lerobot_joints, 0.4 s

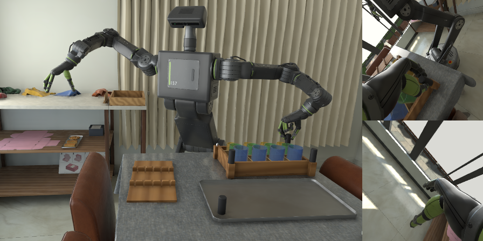R joints 31 119 -37 119 77 -54 63, 353 -524 1008, 0 0 -100, 78 -63 0, 96, tips 15 -12 123, 21 106 124, 4 106 125, -13 107 122, -28 104 102. L joints 91 131 -107 102 119 -94 -120, 71 514 853, -2 -2 -100, -2 100 -1, 15, tips 14 -31 124, 23 -62 125, 5 -60 125, -10 -43 56, -22 -42 50. Torso joints 376. Base. Camera 1437 519 1219, -91 -35 -24, -37 93 4
{"right_j1.pos": 30.8, "right_j2.pos": 119.5, "right_j3.pos": -37.0, "right_j4.pos": 119.3, "right_j5.pos": 77.2, "right_j6.pos": -54.5, "right_j7.pos": 63.4, "right_grip.pos": 100, "right_thumb_x.pos": 15.0, "right_thumb_y.pos": -12.0, "right_thumb_z.pos": 123.1, "right_index_x.pos": 21.1, "right_index_y.pos": 105.7, "right_index_z.pos": 124.2, "right_middle_x.pos": 4.0, "right_middle_y.pos": 106.3, "right_middle_z.pos": 125.3, "right_ring_x.pos": -12.5, "right_ring_y.pos": 106.7, "right_ring_z.pos": 121.6, "right_little_x.pos": -28.1, "right_little_y.pos": 104.4, "right_little_z.pos": 102.2, "left_j1.pos": 91.4, "left_j2.pos": 130.6, "left_j3.pos": -106.6, "left_j4.pos": 102.2, "left_j5.pos": 118.6, "left_j6.pos": -94.4, "left_j7.pos": -119.6, "left_grip.pos": 15, "left_thumb_x.pos": 14.3, "left_thumb_y.pos": -31.3, "left_thumb_z.pos": 123.6, "left_index_x.pos": 22.6, "left_index_y.pos": -61.8, "left_index_z.pos": 125.1, "left_middle_x.pos": 5.2, "left_middle_y.pos": -60.1, "left_middle_z.pos": 124.9, "left_ring_x.pos": -9.7, "left_ring_y.pos": -43.3, "left_ring_z.pos": 55.6, "left_little_x.pos": -22.1, "left_little_y.pos": -41.9, "left_little_z.pos": 50.5, "t1.pos": 375.8, "forward.pos": 0.0, "left.pos": 0.0, "turn_left.pos": 0.0}

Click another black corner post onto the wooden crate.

{"right_j1.pos": 30.6, "right_j2.pos": 119.3, "right_j3.pos": -36.7, "right_j4.pos": 119.3, "right_j5.pos": 77.2, "right_j6.pos": -54.7, "right_j7.pos": 63.5, "right_grip.pos": 100, "right_thumb_x.pos": 14.9, "right_thumb_y.pos": -12.0, "right_thumb_z.pos": 123.1, "right_index_x.pos": 21.1, "right_index_y.pos": 105.6, "right_index_z.pos": 124.3, "right_middle_x.pos": 3.9, "right_middle_y.pos": 106.3, "right_middle_z.pos": 125.3, "right_ring_x.pos": -12.6, "right_ring_y.pos": 106.7, "right_ring_z.pos": 121.6, "right_little_x.pos": -28.1, "right_little_y.pos": 104.3, "right_little_z.pos": 102.2, "left_j1.pos": 91.9, "left_j2.pos": 130.0, "left_j3.pos": -108.8, "left_j4.pos": 101.5, "left_j5.pos": 118.0, "left_j6.pos": -92.9, "left_j7.pos": -120.4, "left_grip.pos": 0, "left_thumb_x.pos": 18.7, "left_thumb_y.pos": -63.3, "left_thumb_z.pos": 109.7, "left_index_x.pos": 20.5, "left_index_y.pos": -44.2, "left_index_z.pos": 118.7, "left_middle_x.pos": 5.3, "left_middle_y.pos": -45.3, "left_middle_z.pos": 117.0, "left_ring_x.pos": -9.9, "left_ring_y.pos": -42.6, "left_ring_z.pos": 55.9, "left_little_x.pos": -21.8, "left_little_y.pos": -41.9, "left_little_z.pos": 50.5, "t1.pos": 375.4, "forward.pos": 0.0, "left.pos": 0.0, "turn_left.pos": 0.0}
